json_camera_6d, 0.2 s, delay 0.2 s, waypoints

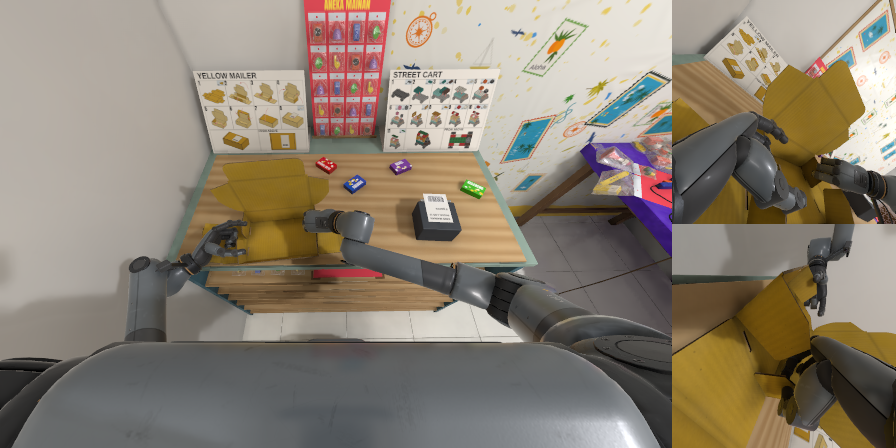R -66 -16 749, -11 -24 97, -99 8 -9, 0, tips 14 37 107, 24 51 108, 6 45 63, -14 43 56. L -280 42 667, 99 -7 15, 14 85 -51, 48, tips 17 -2 123, 27 -89 125, 6 -44 75, -13 -40 67. Base. Head 0 58. Camera 676, 0 -53 -85
{"right": {"position": [-0.066, -0.016, 0.749], "rotation": [0.052, 0.968, 0.246, -0.993, 0.076, -0.090], "gripper": 0.000, "thumb": [0.014, 0.037, 0.107], "index": [0.024, 0.051, 0.108], "middle": [0.006, 0.045, 0.063], "ring": [-0.014, 0.043, 0.056]}, "left": {"position": [-0.280, 0.042, 0.667], "rotation": [0.097, -0.523, -0.847, 0.139, 0.849, -0.509], "gripper": 0.048, "thumb": [0.017, -0.002, 0.123], "index": [0.027, -0.089, 0.125], "middle": [0.006, -0.044, 0.075], "ring": [-0.013, -0.040, 0.067]}, "base": [0.000, 0.000, 0.000], "head": [0.001, 1.013]}

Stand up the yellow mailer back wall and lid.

{"right": {"position": [-0.065, -0.012, 0.754], "rotation": [0.053, 0.970, 0.238, -0.994, 0.075, -0.084], "gripper": 0.001, "thumb": [0.020, 0.057, 0.095], "index": [0.023, 0.035, 0.095], "middle": [0.006, 0.045, 0.063], "ring": [-0.013, 0.042, 0.057]}, "left": {"position": [-0.284, 0.021, 0.693], "rotation": [0.095, -0.560, -0.823, 0.163, 0.824, -0.542], "gripper": 0.048, "thumb": [0.016, -0.003, 0.123], "index": [0.027, -0.090, 0.125], "middle": [0.006, -0.044, 0.075], "ring": [-0.013, -0.040, 0.067]}, "base": [0.000, 0.000, 0.001], "head": [0.005, 1.011]}
